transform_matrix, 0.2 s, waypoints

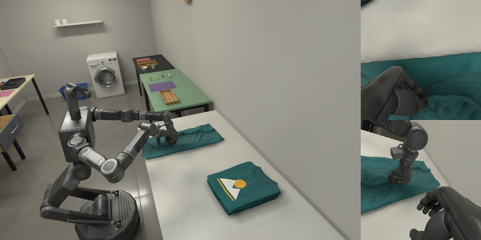R 544 -231 992, 7 5 -100, 81 57 9, 40, tips 15 20 124, 21 74 125, 4 74 125, -13 75 122, -28 77 109. L 621 -33 838, -23 35 -91, -48 77 42, 0, tips 15 -38 126, 21 -52 126, 4 -51 126, -12 -47 122, -28 -49 109. Base. Camera 366 -1376 1817, 22 84 -50, 95 -29 -7
right matrix: -0.576 0.815 0.069 0.544 0.818 0.574 0.050 -0.231 0.001 0.085 -0.996 0.992; gripper: 0.040; thumb: 0.015 0.020 0.124; index: 0.021 0.074 0.125; middle: 0.004 0.074 0.125; ring: -0.013 0.075 0.122; little: -0.028 0.077 0.109
left matrix: -0.847 -0.482 -0.226 0.621 -0.532 0.769 0.354 -0.033 0.003 0.420 -0.908 0.838; gripper: 0.000; thumb: 0.015 -0.038 0.126; index: 0.021 -0.052 0.126; middle: 0.004 -0.051 0.126; ring: -0.012 -0.047 0.122; little: -0.028 -0.049 0.109
base: 0.000 0.000 0.000

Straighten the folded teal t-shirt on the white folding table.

right matrix: -0.576 0.815 0.068 0.544 0.818 0.574 0.050 -0.231 0.002 0.084 -0.996 0.992; thumb: 0.015 0.019 0.124
left matrix: -0.846 -0.483 -0.225 0.621 -0.533 0.769 0.354 -0.032 0.002 0.420 -0.908 0.838; thumb: 0.017 -0.052 0.120; index: 0.021 -0.047 0.123; middle: 0.004 -0.051 0.124; ring: -0.013 -0.052 0.122; little: -0.029 -0.054 0.110
